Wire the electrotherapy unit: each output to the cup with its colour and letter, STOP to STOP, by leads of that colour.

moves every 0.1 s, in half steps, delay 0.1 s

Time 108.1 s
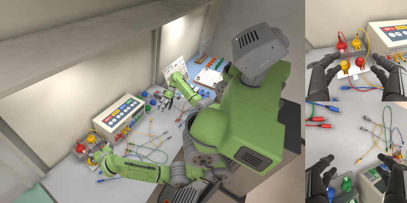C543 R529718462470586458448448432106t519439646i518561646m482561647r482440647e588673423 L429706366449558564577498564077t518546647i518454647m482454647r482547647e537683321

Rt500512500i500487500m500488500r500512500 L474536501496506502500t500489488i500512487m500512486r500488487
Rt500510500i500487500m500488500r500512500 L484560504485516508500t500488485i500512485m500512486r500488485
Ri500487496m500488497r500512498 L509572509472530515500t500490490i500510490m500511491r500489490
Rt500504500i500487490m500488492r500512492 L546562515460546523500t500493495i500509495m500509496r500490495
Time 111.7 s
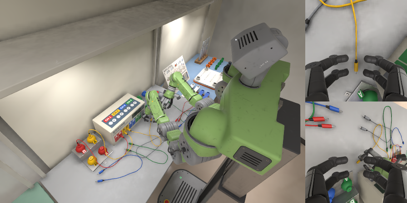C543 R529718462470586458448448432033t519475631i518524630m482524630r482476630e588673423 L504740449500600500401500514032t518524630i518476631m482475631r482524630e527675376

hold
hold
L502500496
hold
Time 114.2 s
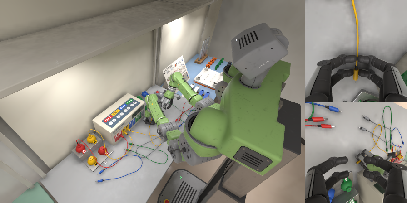C543 R529718462470586458448448432033t519475631i518524630m482524630r482476630e588673423 L504748449500600500401500513000t518509630i518494630m482487630r482513630e527676376

Lt500498500i500501500
Lt500493495i500511493m500512494r500488494
L501504494t500486489i500521483m500522485r500478485
L501484494t500481484i500528474m500529477r500471477
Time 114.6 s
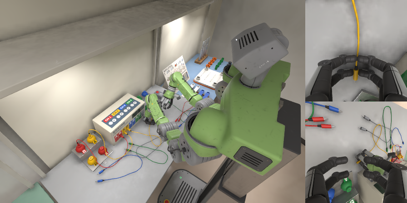C543 R529718462470586458448448432033t519475631i518524630m482524630r482476630e588673423 L504748449500600500401500513000t518508630i518495630m482488630r482511630e527676376

L497458488t500481485i500528475m500527478r500473478
L480432464i500528476m500527480r500473480e496512468
L464426430
L446442402
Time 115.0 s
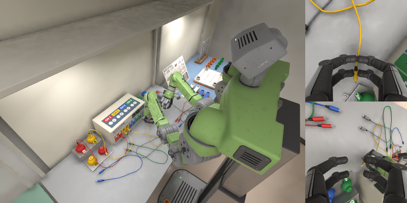C543 R529718462470586458448448432033t519475631i518524630m482524630r482476630e588673423 L501738444499600500401499513000t518508630i518495630m482490629r482510628e527677372

R500498496500500500500 L435462387
L430478379498498498500
L434486383500492496500
L446492396507468489500
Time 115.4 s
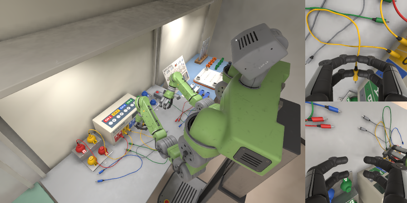C543 R529718462470585458448448432033t519475631i518524630m482524630r482476630e588673423 L487730421500600501401500512000t518508630i518495630m482490629r482510629e525682356

L457494408516444480500
L464494420519430474500
L469494425519424472500
L470492433521422471500
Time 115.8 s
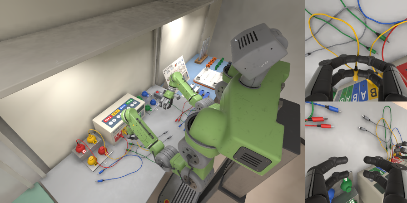C543 R529718462470585458448448432033t519475631i518524630m482524630r482476630e588673423 L478729402512598516406516471000t518508630i518495630m482490629r482510629e525683341

L473492441523424471500
L473492445523426469500
L474494449523426469500
L474492451525426469500
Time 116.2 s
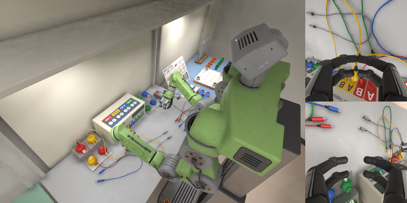C543 R529718462470585458448448432033t519475631i518524630m482524630r482476630e588673423 L472727391517589541442543431000t518508630i518495630m482490629r482510629e528684330

L472492453527426469500
L469490455529428469500
L465490456530430466500
L459486456532432466500
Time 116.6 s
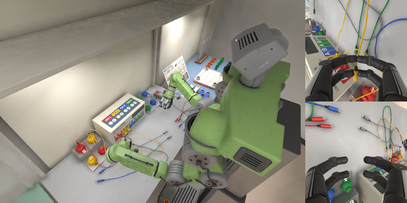C543 R529718462470585458448448432033t519475631i518524630m482524630r482476630e588673423 L465725381508575566497566425000t518507629i518495630m482490629r482510629e535685323

L455486457534432466500
L449486460538434465500
L443482460540436463500
L437480463544440461500
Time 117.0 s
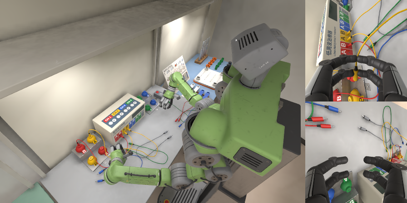C543 R529718462470585458448448432033t519475631i518524630m482524630r482476630e588673423 L454721373488555583548576457000t518507629i518495630m482490629r482510629e539686321

L434478467548444460500
L427476474551450458500
L419474481553456456500
L410474488557462455500
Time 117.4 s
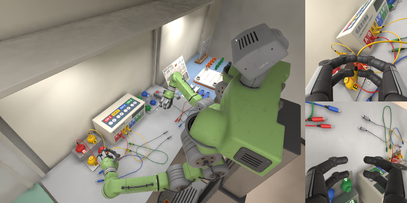C543 R529718462470586458448448432033t519475631i518524630m482524630r482476630e588673423 L438715367467530589578561509000t518507629i518495630m482490629r482510629e536686320

L403476495557468453500
L407480501551476456500
L418486505544482463500
L439510513537486468500
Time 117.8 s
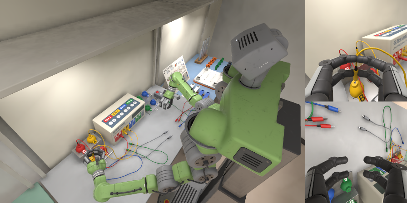C543 R529718462470586458448448432033t519475631i518524630m482524630r482476630e588673423 L415710365453506588587517546000t518507629i518495630m482490629r482510629e519686318

L460532521529490472500
L482538518516496484500
L497532510
L502524504500500500500
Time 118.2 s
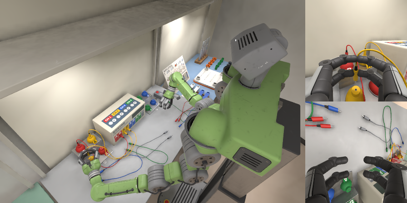C543 R529718462470586458448448432033t519475631i518524630m482524630r482476630e588673423 L409716368450500586586498550000t518507629i518495630m482490629r482510629e512687319

L504514502
L504506500
hold
hold
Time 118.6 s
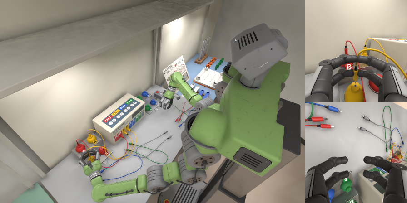C543 R529718462470586458448448432033t519475631i518524630m482524630r482476630e588673423 L409720368450500586586498550000t518507629i518495630m482490629r482510629e511688319

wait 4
L502496502
hold
L500498502
hold
L502498500
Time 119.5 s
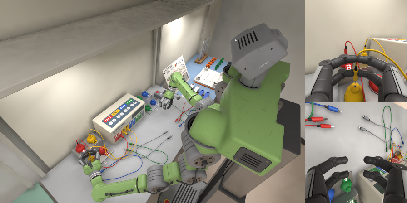C543 R529718462470586458448448432033t519475631i518524630m482524630r482476630e588673423 L409719369450500586586498550000t518507629i518495630m482490629r482510629e511687319

L504500500
L502510500
L502518500500498500500
L502520500
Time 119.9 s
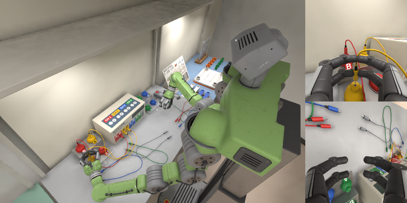C543 R529718462470586458448448432033t519475631i518524630m482524630r482476630e588673423 L409722369449500586586498551000t518507629i518495630m482490629r482510629e511688319

L502520500
L502524498
L504534500
L502534500
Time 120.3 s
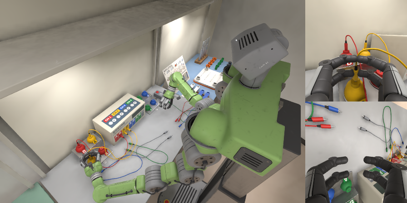C543 R529718462470586458448448432033t519475631i518524630m482524630r482476630e588673423 L409725369449500586586499551000t518507629i518495630m482490628r482510629e509688319

L504534500
L504532500
hold
hold
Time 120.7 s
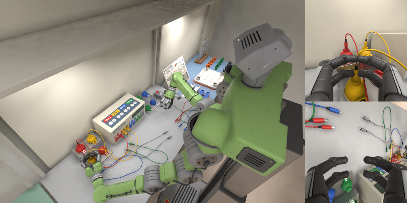C543 R530717462470585458448448432033t519475631i518524630m482524630r482476630e588673423 L409726369449499586586500551000t518507629i518495630m482490628r482511629e507688319

L504512500
L504498500
L502496500
L502496500
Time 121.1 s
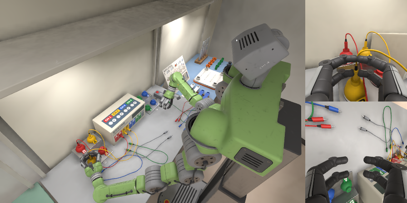C543 R529718462470586458448448432033t519475631i518524630m482524630r482476630e588673423 L409726369449501586586498551000t518507629i518495630m482490629r482510629e509689319

hold
hold
L502498500t501482486i500528476
L502500500500500500500t501490497i500518491m500517494r500482494
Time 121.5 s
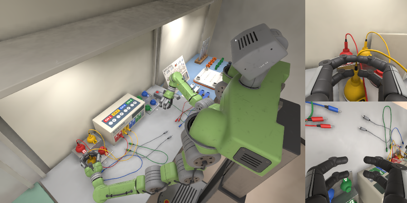C543 R529718462470586458448448432033t519475631i518524630m482524630r482476630e588673423 L409726369449500586586498551000t518507630i518495630m482490629r482510629e509689319

Lt500515513i500488511m500490512r500509512
Lt500533516i500466515m500467517r500533517
L502500502t500540513i500455513m500463514r500537514
L500498500t500529506i500462508m500468508r500532508
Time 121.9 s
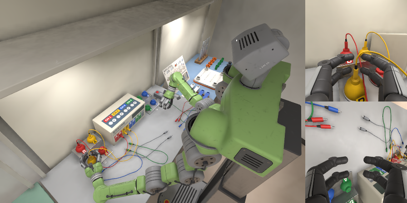C543 R529718461470586458448448432033t519475631i518524630m482524630r482476630e588673423 L409726369449501586586498551048t518535645i518471645m482466645r482534645e509689319

L505500493t500512501i500482502m500487502r500513502
L509500487t500502500i500496500m500497500r500503500
L514502480
L517502476
